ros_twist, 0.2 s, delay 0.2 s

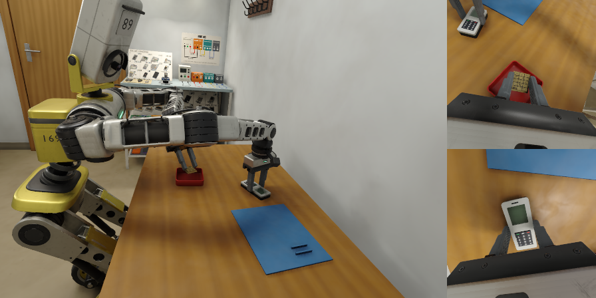R 571 -154 774, 1 -1 -100, -92 -39 0, 47. L 342 -58 811, 28 -67 -68, -92 -39 0, 32. Base. Camera 235 -859 1219, 25 89 -38, 97 -24 9

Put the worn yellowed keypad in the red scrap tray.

right_twist: {linear: {x: -0.003, y: -0.003, z: -0.026}, angular: {x: 0.00, y: 0.00, z: 0.00}}
right_gripper: {position: 0.037}
left_twist: {linear: {x: -0.004, y: 0.000, z: -0.003}, angular: {x: 0.00, y: 0.00, z: 0.00}}
left_gripper: {position: 0.000}
cmd_vel: {linear: {x: 0.000, y: 0.000}, angular: {z: 0.00}}
